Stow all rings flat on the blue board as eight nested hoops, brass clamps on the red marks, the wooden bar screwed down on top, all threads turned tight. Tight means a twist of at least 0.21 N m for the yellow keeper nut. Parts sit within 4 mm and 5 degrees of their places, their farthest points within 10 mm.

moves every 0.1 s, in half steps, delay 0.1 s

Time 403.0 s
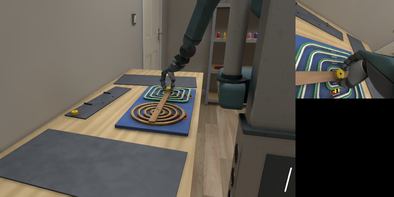C520 R524586533501600500437501578038t511518624i521571625m504572625e573458479

R511498457500496500500t504505500
R552500497500508500500t501501500
R564500537501516502500
R535502553500514500500
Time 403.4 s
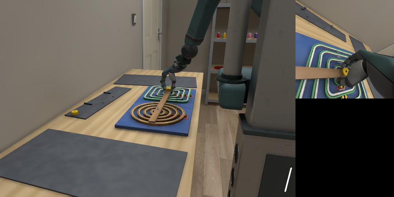C520 R526586528500600500436500577036t515522624i521571625m505576626e573455476

R493502543498504501500i499496500
R452500504500492500500
R437500464500484500500
R469498448500488500500
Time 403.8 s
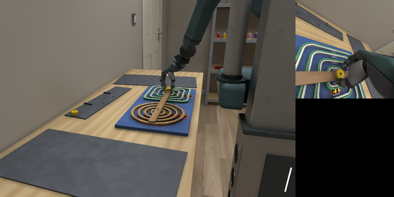C520 R524587533500600500437501578038t511518625i521571625m504572625e573458479

R513498456t503505500
R552500497500508500500t501502500
R564500537500516500500
R534502553500514500500
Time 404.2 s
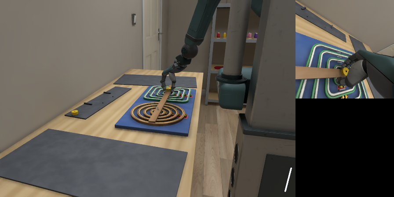C520 R527586529500600500437500578037t515522625i522574626m504576626e573455476

R491502544500504500500i499495499
R453500505500492500500
R439500464500484500500
R468498446500488500500
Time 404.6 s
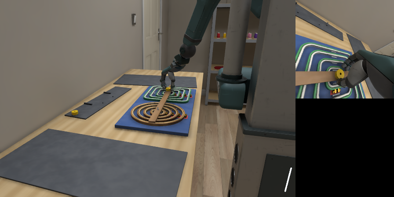C520 R524587533500600500437501578038t511518625i521571625m504572625e573458479

R511498457t504505499
R552500497500508500500t501501500
R566500537501516502500
R535502553498514501500
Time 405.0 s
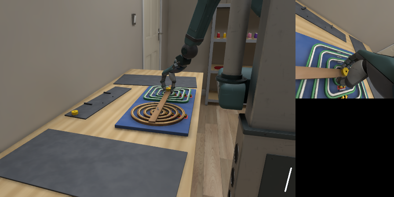C520 R527586529500600500437500578037t515522624i522573625m504576626e573456476

R491502544
R451500506500492500500
R439500464502484499500
R469498448502488499500
